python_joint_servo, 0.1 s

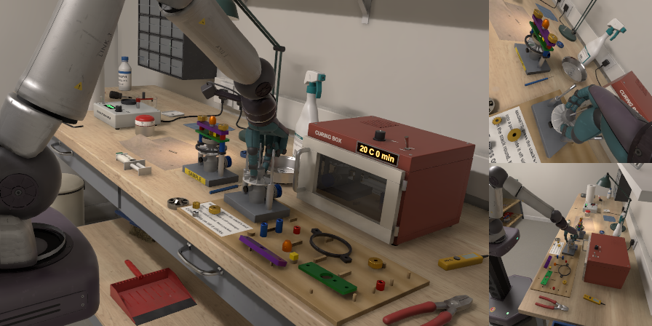R joints 11 25 21 102 20 23 -45, 571 112 105, -1 0 -100, 84 55 -1, 33, tips 15 23 124, 23 70 125, 7 71 125, -10 40 66, -21 39 59. Torso joints 665. Base. Camera -97 -702 456, 58 75 -31, 80 -59 7
arm.servo_j([0.200, 0.442, 0.361, 1.780, 0.355, 0.393, -0.783])
arm.gripper.move(0.033)
arm.move_thumb(0.015, 0.023, 0.124)
arm.move_index(0.023, 0.070, 0.125)
arm.move_middle(0.007, 0.071, 0.125)
arm.move_ring(-0.010, 0.040, 0.066)
arm.move_little(-0.021, 0.039, 0.059)
torso.move(0.665)
base.move(0.000, 0.000, 0.000)

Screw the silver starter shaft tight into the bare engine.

arm.servo_j([0.360, 0.507, 0.521, 1.722, 0.388, 0.510, -1.050])
arm.gripper.move(0.030)
arm.move_thumb(0.015, 0.025, 0.124)
arm.move_index(0.023, 0.069, 0.125)
arm.move_middle(0.007, 0.068, 0.125)
arm.move_little(-0.021, 0.040, 0.058)
